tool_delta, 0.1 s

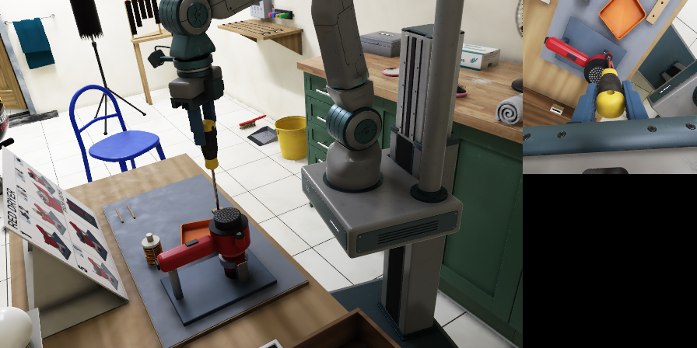R -138 317 760, 0 100 1, 42 -1 91, 32. Base. Camera 647, -4 48 88, 100 9 0

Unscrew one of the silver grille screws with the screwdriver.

R501499502500500441491 B500500500
